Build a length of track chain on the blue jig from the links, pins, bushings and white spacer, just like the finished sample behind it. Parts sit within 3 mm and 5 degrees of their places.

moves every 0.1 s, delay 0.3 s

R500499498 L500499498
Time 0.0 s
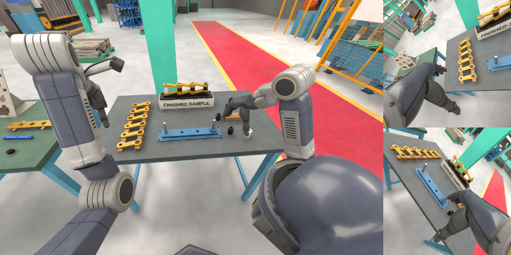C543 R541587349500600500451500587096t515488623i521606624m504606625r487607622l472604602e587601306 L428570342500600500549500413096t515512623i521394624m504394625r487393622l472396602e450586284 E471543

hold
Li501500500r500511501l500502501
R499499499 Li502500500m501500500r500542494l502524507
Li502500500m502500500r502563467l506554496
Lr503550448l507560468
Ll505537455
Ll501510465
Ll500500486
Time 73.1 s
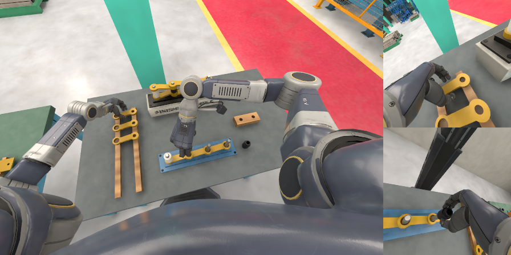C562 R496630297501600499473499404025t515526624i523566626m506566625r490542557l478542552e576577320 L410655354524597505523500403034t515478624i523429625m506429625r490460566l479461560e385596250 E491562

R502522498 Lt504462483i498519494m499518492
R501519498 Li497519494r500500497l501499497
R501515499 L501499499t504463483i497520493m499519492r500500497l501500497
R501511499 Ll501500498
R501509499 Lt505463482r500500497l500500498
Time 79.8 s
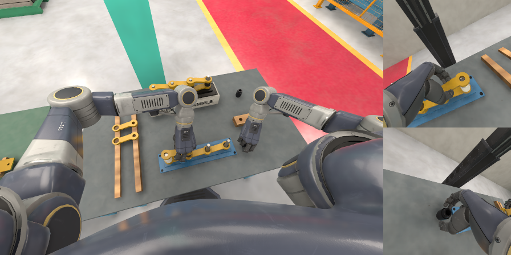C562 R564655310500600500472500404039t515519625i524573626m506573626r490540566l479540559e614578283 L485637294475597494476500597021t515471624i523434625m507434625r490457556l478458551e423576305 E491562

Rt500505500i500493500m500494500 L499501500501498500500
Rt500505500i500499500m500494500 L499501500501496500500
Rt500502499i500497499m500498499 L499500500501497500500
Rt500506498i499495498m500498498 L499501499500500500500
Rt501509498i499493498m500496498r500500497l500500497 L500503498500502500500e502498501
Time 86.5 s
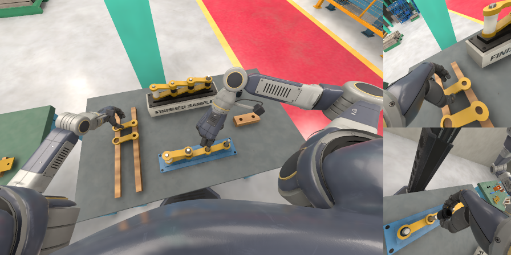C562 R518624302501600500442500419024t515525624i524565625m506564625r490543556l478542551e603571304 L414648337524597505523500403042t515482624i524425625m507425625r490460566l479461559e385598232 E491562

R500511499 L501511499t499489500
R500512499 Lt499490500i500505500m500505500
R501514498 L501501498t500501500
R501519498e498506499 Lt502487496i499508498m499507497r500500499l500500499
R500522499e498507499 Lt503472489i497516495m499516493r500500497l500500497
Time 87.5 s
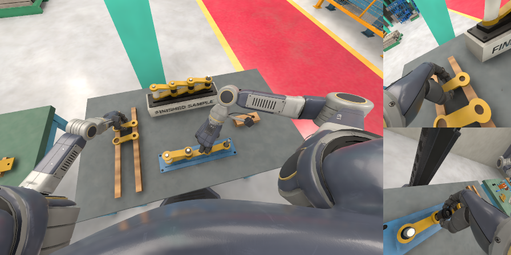C562 R518642302501600499442500419024t516525624i524565625m506564625r490543556l478542551e601579303 L414657336524597505523500403021t515471624i524435625m508435625r490460563l479460556e388601232 E491562

R500507500t500509498i499495499m500497499 L500498499t504466485i497519493m499519492l500500498
R500504500t500503500i500498500m500499500 L500493499t504467486i498518494m499517493r500499497l500500498
Rt500499500i500501500m500500499 L502486499501501500500t504469487m499516493l500500498
Rt500498500i500502500m500502500 L508477497502507502500t503471488i498517494r500499498l500499498
Rt500497500i500503500m500503500 L515472493503514503500t503472489i498516495m499515494r500499498
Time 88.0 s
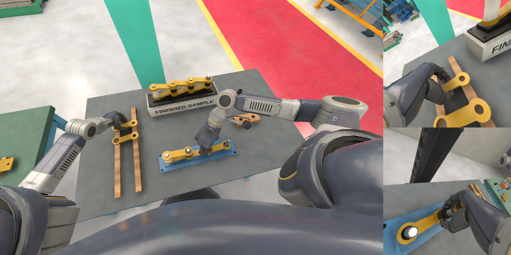C562 R518647302501600499442500419025t515525624i524565626m506564625r490543556l478542551e600581302 L414656336524597505523499403021t515471624i523435625m507435625r490460559l479459553e388601232 E491562

Rt500496500i500504499m500504500 L527476489504525505500t503473490i498515495m499514494e483475502
R500499499t500491500i500511499m500512500r500498504l500498504 L538483485506535507500r499499499e481470507
R500494499t500494500l500499503 L544486483506541508500t503474490r499498499
R501486499r500498507l501498506 L546487482505543508500t503474491
R502473499 L547487482504544507500
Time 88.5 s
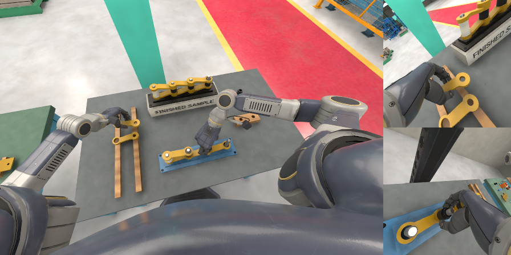C562 R518647302501600499441500419034t515520624i524570625m506569625r490543556l478542551e600581302 L423645333519598504494505400022t515472624i524435625m507435625r490458556l478459551e383594232 E491562

R502462501500501500500l500500503e505480504 L547486482503544507500t503473490
R506463508500506500500r500500502l500500502 L547486481502544507500
R511471517500511500500r500500502l500500502 L548487481500544506500
R519485529500517500500r500500502 L548487482499544506500
R525498540500523500500e517497481 L547487482498544506500e520489562
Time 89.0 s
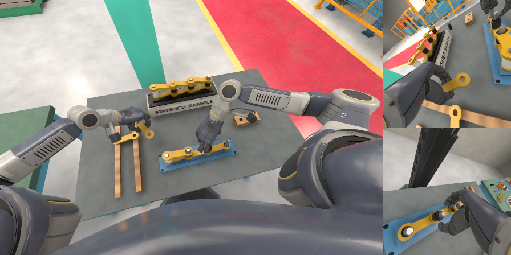C562 R518634303501600499440500420048t515515624i524578625m506578625r490540563l478539558e602576303 L447639323506600502423506437022t515472624i524436625m507435625r490457556l478458551e376580245 E491562

R529505547500527500500e515499480 L547487482497544506500e529487566
R531507550501529500500e512501482 L547487482496544506500e540489566
R532507551501530500500e509503485 L546487481495544505500e551491563
R531507551501530500500e505503490 L546487481494543505500e560490559
R531507551501530500500e502503494 L546487481493543505500e570491553
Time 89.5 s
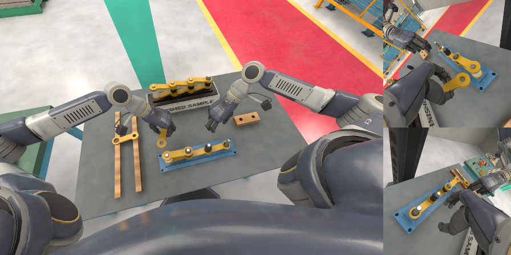C562 R530630323501600499413500450048t515515624i524579625m506578625r490540566l479539559e610572295 L473632313494600498401494516022t515472624i524436625m507435625r490457556l478458551e384574276 E491562

R531507551501530499500e500503498 L546488481492543505500e577493543
R530507551502530499500e498502502 L542491483492539504500e577496531
R530507551502530500500e496502506 L536497485492533503500e570498518
R529507551501530500500e494501509 L525510488494524502500e554505508
R528506550501529499500e492501513 L515521491496515501500e536510501
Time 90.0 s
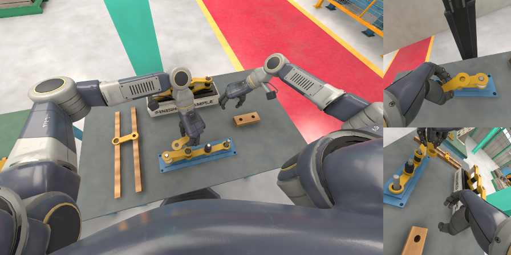C562 R547634352500600499400501505048t515515624i524579625m506578625r490540566l479539559e612574289 L497626304481598495446494584022t515472624i524436625m507435625r490457556l478458551e419569305 E491562

R527506549501528499500e490500515 L505522496499507501500
R525506546502527500500e489500516 L500516498500502500500
R519508536502521500500 L499508499
R513511525501515499500
R506513513501508499500
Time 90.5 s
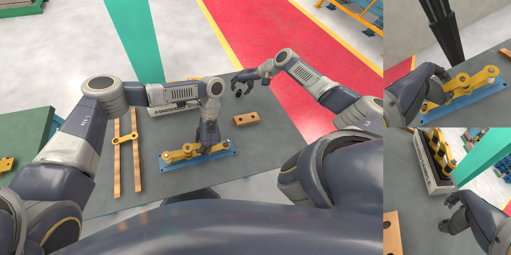C562 R564638380500600499418500557048t515515624i524579625m506578625r490540566l479539559e608574294 L506634300476597494476500597022t515472624i524436625m507435625r490457556l478458551e444572310 E491562

R501513504501503499500
R499507500
hold
R499499498500500500500
hold
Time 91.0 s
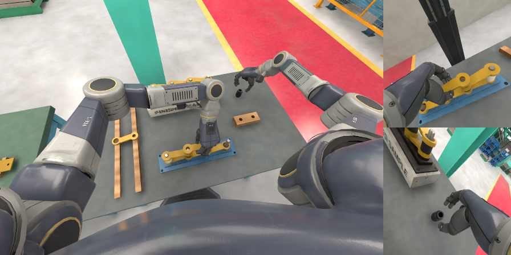C562 R569645390500600500431500572048t515515624i524579625m506578625r490540566l479539559e604577299 L507635299477597494476500597022t515472624i524436625m507435625r490457556l478458551e444573309 E491562

hold
hold
R498499498
R497498498
hold
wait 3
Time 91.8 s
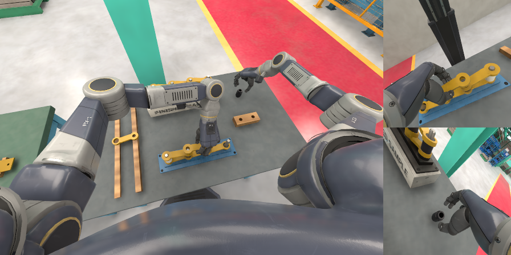C562 R569645390500600500431500572048t515515624i524579625m506578625r490540566l479539559e604577299 L507635300477597494476500597022t515472624i524436625m507435625r490457556l478458551e444573310 E491562

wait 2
R499504498 L499500498500500501500
R499511498 L498500498499499501500
R499517498 L499502498t504472490m499514495
R499519498t500504500i500496500m501496500 L499504499
R498516498t500505500i500495500m501495500 L499505499
R499510499t500505500m500495500e495504503 L499504499
R499504499t500504500i500496500m500495500e497500503 L500504498500501500500t504473490m499513494
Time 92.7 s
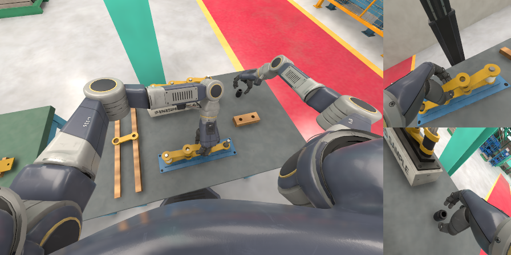C562 R569650390500600500431500572048t515515624i524579625m506578625r490540566l479539559e603580299 L506636299476597493475501597022t515472624i524436625m507435625r490457556l478458551e444573309 E491562

Rt500504500i500496500m500495500 L500503497500502500500t504474491
Rt499504500i500496500m500495500 L499501498500500500500i498514496
Rt499504500i500496500m500495500 L499500499501498500500m499512495
Rt500504500i500496500m500495500 L499500500501497500500i498513496
Rt500505500i500496500m500495500 L498501500501497500500t503475491
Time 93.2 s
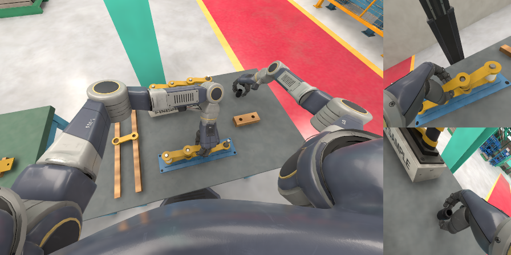C562 R569655390500600500431500572034t516522624i524572625m506570625r490540566l479539559e601582299 L507639299476597493476501597022t516472624i524436625m507436625r490457556l478458551e445575309 E491562

R499499498t500500499i500496501m500501500 L499502499500499500500
Ri499496500m500501499 L499503498500502500500t504476492
Rt500506499i499500500m500496499 L499504499
Rt501511499i499498499m500494499r500500498l500500498 L499504499
Rr500500497l501500497 L499502499500500500500
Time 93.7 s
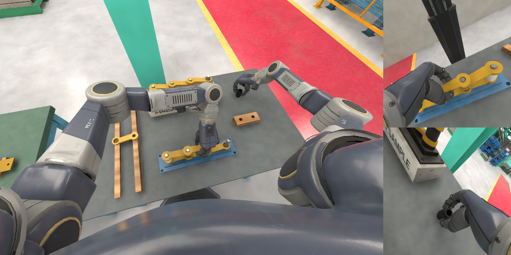C562 R569655390500600500431500572027t515525625i524566626m506566626r490540566l479539559e601582299 L506640299476597493473500596022t515472624i524436626m507435625r490457556l478458551e444575309 E491562

Rt501510498i500497499 Li498512496m499511496
Rm500494498r500500497l501501497
R499499499r500500497
Rl500500498 Lm499512495
Rr500500497l500500498
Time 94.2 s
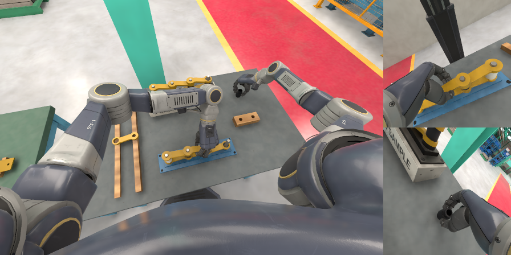C562 R569655390500600500431500572025t515526625i524566625m507566626r490540563l479539557e601582300 L506641300476597493475500597022t516473624i524436626m507436625r490457556l478458551e445576309 E491562

hold
Lt503475491i497513495
Ri499496499r499501498l500501498 Lt503480494i498510497m500509497
Lt501493499i500503499m500503499
Rt500510498 Lt500501500i501499500m500499500
Rr500501499l500501499 Lt500502500i500498500m500498500
L499501499t500503500i500497500m500497500
Lt500504500i500496500m500496500
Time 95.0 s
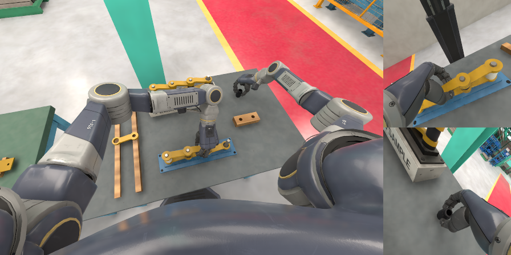C562 R569655390500600500431500572025t515526625i524566625m507566626r490541557l479541552e601582300 L506641299476597493475500597023t515473624i524435625m507435625r490457556l478458551e445576309 E491562

R499498499m499493498r500502499 L499499498t500508500i500491500m500492500r500502504l500500503
R499492498 L499493498t500506500l500501503
R498485496501499500500 L499485499500499500500r500502507l501502506
R496478488501495500500t501511497m500493497 L495476499501496499500i500499500r500500504l500501503e488488503
R492473478500490500500 L490470500503492499500r500500504l500500503e477483503
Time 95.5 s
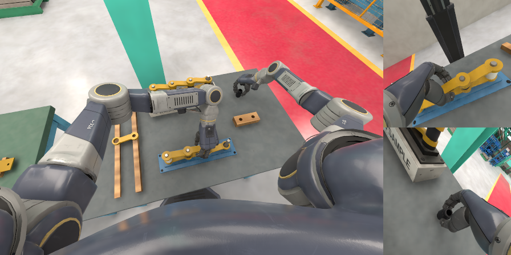C562 R569655390500600500431500572025t515526625i524566625m507566626r490542556l478542551e601582299 L506642299476597493475500597034t515479624i524429626m507429626r490457557l478458552e445576309 E491562

R487474464500483500500t501512497i499495499 L480476502505482498500l500500502e458488498
R482479452500477500500t500512497 L470487504507472497500t500499500r500500502e439496489
R479481446500474500500 L462497507508464496500r500500502e428501478
R478481443499473500500e513494481 L457503507508460496500l501500501e423504465
R478482442499472500500e511493483 L455506507508457495500r500501501e425505453
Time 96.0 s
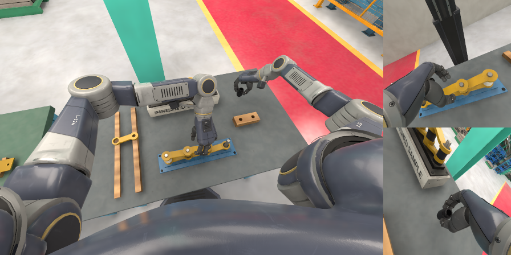C562 R565645380500600501420500561024t515526624i524566625m506566626r490543556l478542551e607578293 L502630300478597494461497592043t515482624i524424626m507425626r490459564l478460558e433571309 E491562

R479482442499472500500e509494485 L456506507507457495500l500501501e432505444
R479481442499472500500e508494487 L456506507506457495500l500501501e443506437
R479481442499472500500e506493490 L456506508505457495500e452507431
R479482442499472500500e505492493 L456506508504457494500e462506428
R479482443499473500500e504491496 L455506508503456494500e472505427
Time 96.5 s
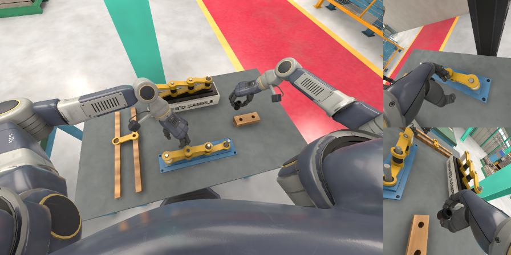C562 R555635350500600501401500514024t515526624i523566625m506566626r490543556l478542551e616575281 L481632305490599497408492539042t515482624i524425626m507425626r490460566l479461559e394572288 E491562

R480483447499474500500e502492499 L455506508501456494500e482507430
R482485452499476500500e500494503 L456506508500457493500e492508435
R486491462499481501500e499497504 L456507508500457493500
R490499473499487501500 L456506508499457493500
R495507485499493500500 L457506508497457493500
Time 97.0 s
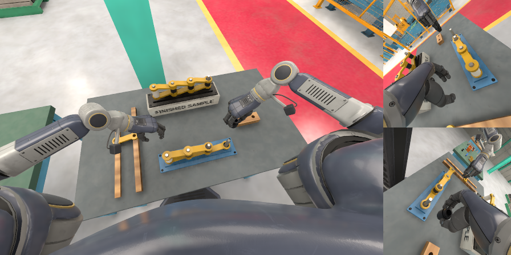C562 R544625320501600501407501464024t515526624i523566625m506566626r490543556l478542551e619570277 L457635310503600500410502457042t515482624i524425626m507425626r490460566l478461560e375576249 E491562

R498511493499497500500 L457506508495457493500
R499507498 L458506508495458493500
R500502499 L460507508494461493500
Rt499511498m500492497 L467510506495468494500
L476512504496477496500
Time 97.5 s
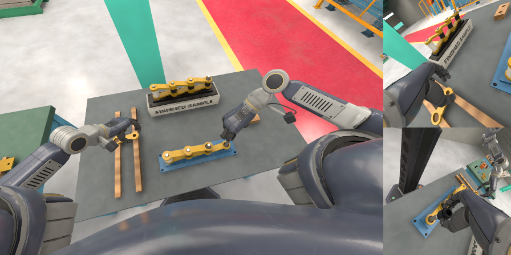C562 R539626308500600500417500445024t515526624i523566625m506566626r490543556l478542551e619571278 L434639315516599503470508405042t515482624i524425626m507425626r490460566l478461560e379585221 E491562

L487514501497487498500
L495514500
L499508499500499500500
hold
hold
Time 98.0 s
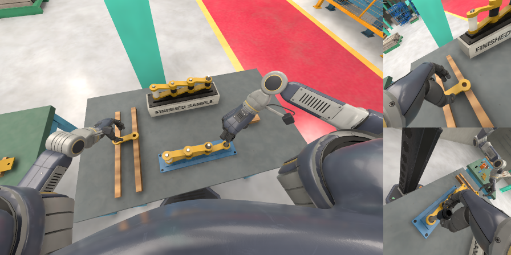C562 R539627308500600500417500445025t514526625i523565625m506566626r490543556l478542551e618572278 L419644319524597506523500403042t515482624i524425626m507425626r490460566l478461560e389598214 E491562

hold
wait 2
R501500500 L501500499
Rt501512497i500496499
hold
hold
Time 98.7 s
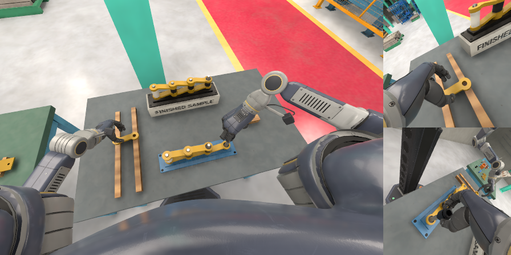C562 R539627308500600500417500445025t514526625i523565625m506566626r490543556l478542551e618572278 L418647319524597506523500403042t515482624i524425626m507425626r490460566l478461560e390599214 E491562

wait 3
R500502498 L500505500
R500506498500500499500 L500511500
R500509498 L501516499e498499503
R500510499 L500520499t500496500i500505500m500505500e493494504
R500512499 L500517499t500488500i500513500m500513500e496497504
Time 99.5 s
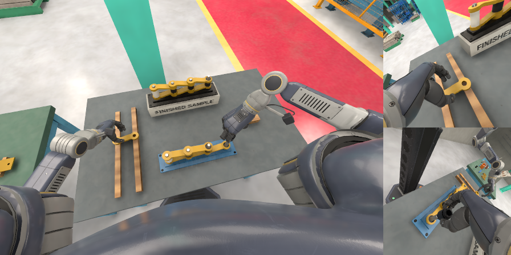C562 R539628308500600500417500445024t514526625i524565625m506566626r490543556l478542551e618572278 L418648319524597506523500403042t515482624i524425626m507425626r490460566l478461560e390599214 E491562

R500514499 L500511499i500513500e501501502
R500518499 L500504499500499500500t500494500i499506500m500506500
R500522499e497506502 Lt500494498i499504498m499504498
R500520499e497506502 L500501498t502478493i498511496m499511495r500499498l501499498
R500515499 Lt504466486i497518494m499517492r500500497
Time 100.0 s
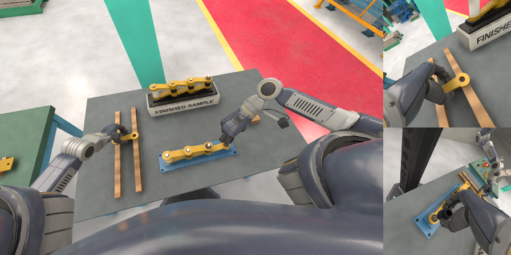C562 R539634308501600500417501445024t514526625i524565625m506566626r490543556l478542551e618575278 L419656319524597506523500403024t515474625i524434626m507434626r490460566l478461560e389598215 E491562

R500510499 Lt505462483i497520493m499519491r500500497l501500497
R500508499 Lt505461482i497521492m499521490r500500497l500500497
R500507499 Lr500500497
R500507499t501509498i499497499m499494497 Lt504464484i497520493m498519491r500500497l500500498
R499504499t500503499i500499499m500498499 Lt503467486i497518494m498518492r500500497l501499498
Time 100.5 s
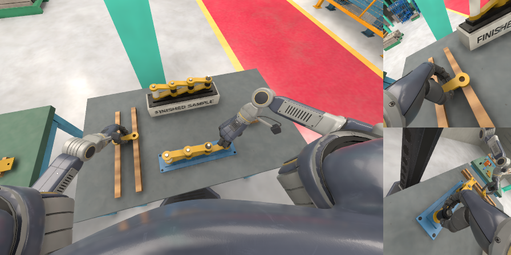C562 R539644308501600500417501445024t514526625i524565625m506566626r490543556l478542551e616579278 L419656319524597506524500403021t515472624i524435625m506435625r490460564l479460558e389599215 E491562

R499501499500499500500t500499500i500501500m500501500 L500499499t503470488i498517494m498516493l501499498
Rt500498500i500503500m501503500 L499494499t503472490i498516495m500515494r500499497l500499498
Rt500497500i500504500m500504500 L500485499t503474490i498515495m499514494l500500498
Rt500496500i500505500m500505500 L501470500t503475492i498514496l500499498
R501498498t500491499i500510500m500511500r500498504l500498504 L502457499500501500500t502477492i498513496m499513495r500499499
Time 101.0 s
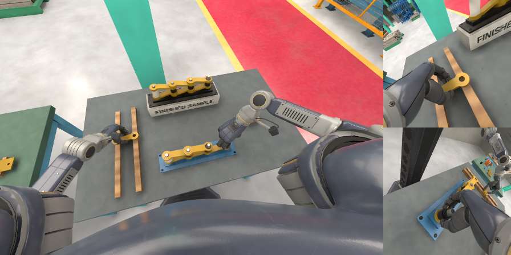C562 R539647308501600500417501444026t514524625i524566625m506566625r490543556l478542551e616580278 L419656319524597506524500403021t515472624i524435625m507435625r490460559l479460554e389599215 E491562

R501493498t501493500m500509500l500499503 L506453498501505501500l500499499
R501486499r500498507l501498506 L513456498502510502500t502477492i498512496m499512495r500499499
R502473501r500499504l500500503 L524469497503519504500r499499499e483477511
R505463505r500500504l500500503 L536483496505528506500e484478515
R513463514t500501500r500500502l500500502 L547492494506536507500e484478524
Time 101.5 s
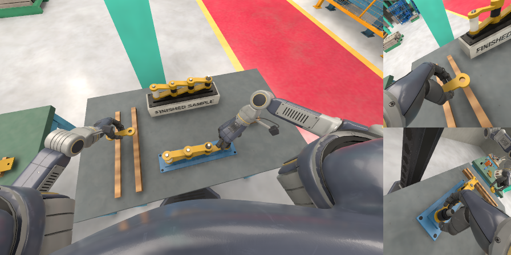C562 R539646308501600500417501444046t514516624i524576625m507577625r490542559l478540553e616580278 L420640319523597506521501402022t515473624i524436626m507435625r490458557l478458551e385593216 E491562

R523468524r500500502 L553496493505542507500t503476492r500499500
R532476535r500500502e502482507 L555497493504544507500
R538483542l501500501e499483512 L555498493504544507500
R541486544r500499501 L555499493503544507500
R541486544l500499501 L555498493502544507500
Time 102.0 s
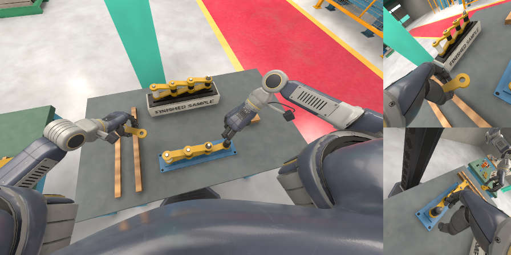C562 R545629314501600500417501444048t515515625i524578625m506579625r490541564l478540558e618572279 L440631316514599503465508407022t514473624i524436626m506435625r490458556l478458551e376580228 E491562

R540485543e492488521 L555498493500544506500
R539485543501500500500e489485526 L555498493499544506500
R538486542e486486528 L555498493498544506500
R535488538 L555498492497544506500
R528495530 L554498492496544505500
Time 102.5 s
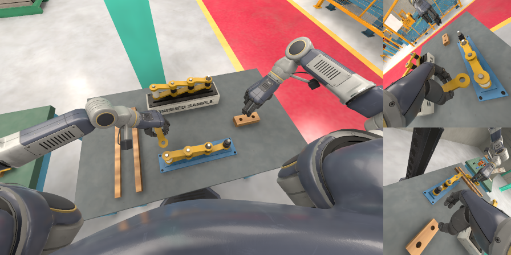C562 R566620338500600499417500444048t515515625i524578625m506579625r490540566l478539560e616565287 L469631312501600500406501465022t514473624i524436626m506435625r490457556l478458551e378572265 E491562

R520502520 L555498492495544504500e577500555
R511507510 L555498492494543504500e587497546
R504510503 L554497492493543505500e595497533
R500508499 L551497492492541504500e598497519
L546499492492537503500e594497505
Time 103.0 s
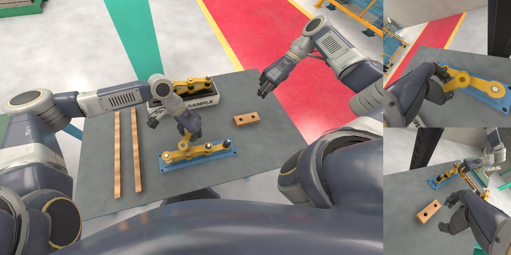C562 R583617356499600500417499444048t515515625i524578625m506579625r490540566l478539560e608560299 L499630309489599497412492547022t514473624i524436626m506435625r490457556l478458551e410571301 E491562

L536503493494529502500e579499495
L526506495495521502500e562501488
L514510497497512501500e540503489
L505512498500505500500
R498499499 L499508499
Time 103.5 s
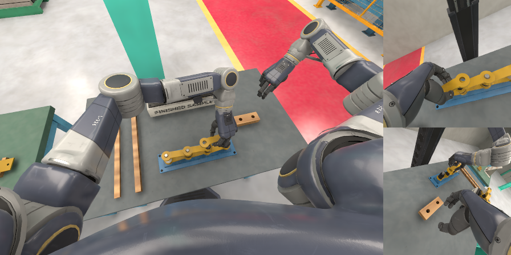C562 R584620357500600500417500444048t515515625i524578625m506579625r490540566l478539560e606562300 L524630305478597494465498594022t514473624i524436626m506435625r490457556l478458551e458570309 E491562

hold
L499499499500500500500
hold
hold
hold
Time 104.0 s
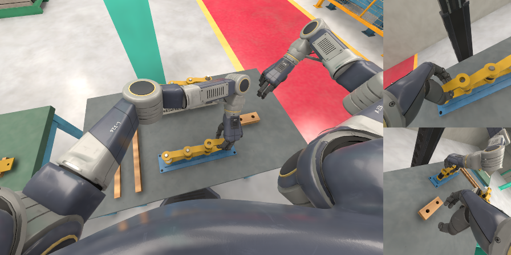C562 R584620358500600500417500444048t515515625i524578625m506579625r490540566l478539560e607562300 L528635305477597494476500597022t514473624i524436626m506435625r490457556l478458551e469571306 E491562

hold
R498498498
R497498498 L498498498
Lt504476492i498513496
hold
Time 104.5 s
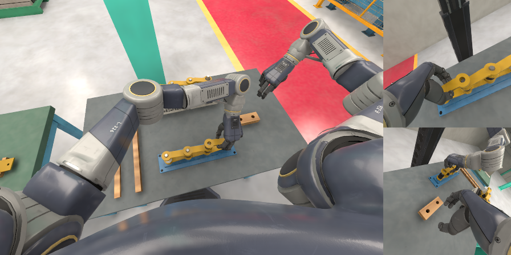C562 R584620358500600500417500444048t515515625i524578625m506579625r490540566l478539560e607562300 L528635305477597494476500597022t514473624i524436626m506435625r490457556l478458551e469572306 E491562

hold
hold
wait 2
L498499498499499501500
L498500498499499502500
L499502498499499501500
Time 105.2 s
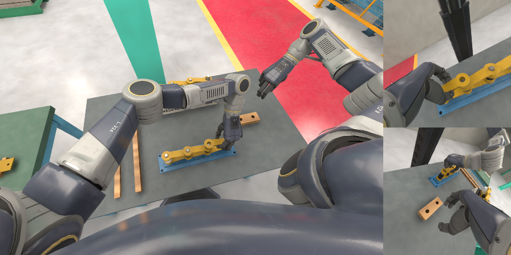C562 R584620357500600500417500444048t515515625i524578625m506579625r490540566l478539560e607562300 L528635305477597494476500597022t515473624i524436626m506436625r490457556l478458551e469572306 E491562

L499504498
L499504499
L499504499
L499504498500502500500
L499503497
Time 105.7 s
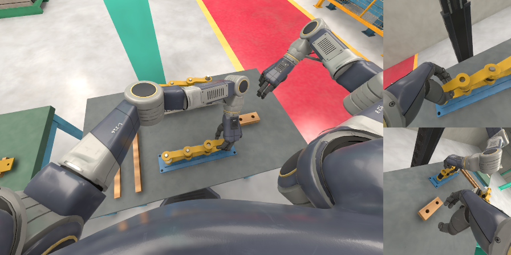C562 R584620357500600500417500444048t515515625i524578625m506579625r490540566l478539560e607562300 L528637305475597492474501597022t515473624i524436626m506436625r490457556l478458551e469573305 E491562

L499501498500500500500
L499500500501498500500
L499500500501497500500
L499500500501497500500
L499501499500499500500
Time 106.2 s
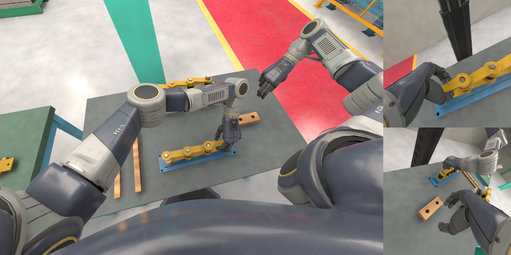C562 R584620357500600500417500444048t515515625i524578625m506579625r490540566l478539560e607562300 L528639305475597492475501597022t515473624i524436626m506436625r490457556l478458551e470574305 E491562

L499503498500502500500
L499504498500502500500
L499504498
hold
hold
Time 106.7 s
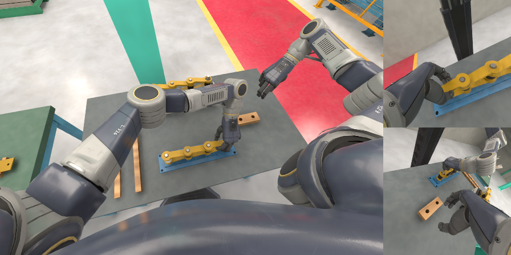C562 R584620357500600500417500444048t515515625i524578625m506579625r490540566l478539560e607562300 L528640305475597493474501597022t515473624i524436626m506436625r490457556l478458551e470574305 E491562

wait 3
L499501499t501488497i499507498m500506498
Lt499500500i500501500m500501500
Lt500502500i500499500m500499500
Lt500502500i500497500m500497500
L498500499t500503500i500496500m500496500
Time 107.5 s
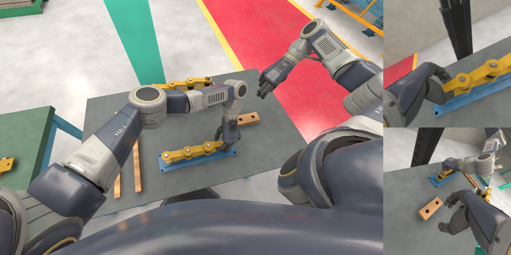C562 R584620357500600500417500444048t515515625i524578625m506579625r490540566l478539560e607562300 L528641305475596492475501597023t515473624i525436626m507435625r490457556l478458551e471575304 E491562

L498498499t500507500i500491500m500492500r500501502l500501501
L499492498i499491500m500492500r500500504l501503503
L499484498t500504500i499494500r500501504l500501504
L500470501500500499500r500503504l500501503e496484505
L501457505501500497500r500502504l500499504e495476508
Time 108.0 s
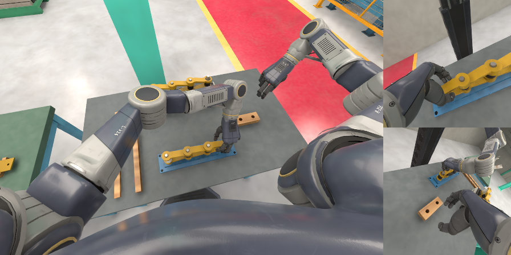C562 R584620357500600500417500444048t515515625i524578625m506579625r490540566l478539560e607562300 L528641305475596492474501597036t515480624i525428626m507428626r490458557l478459552e471575304 E491562

L504450516502500493500r500502503
L507450527503500489500r500500502
L507457531504500487500r500500502l500500501
L507465528504500488500
L505476520503500491500r500500502l500501501
